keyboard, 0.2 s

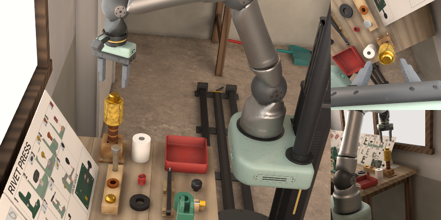R -85 790 1363, 0 100 0, -92 0 38, 60. Camera 1064, 4 54 84, 100 -8 0

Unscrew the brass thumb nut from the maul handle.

> d1 f6 w2 e1 x10
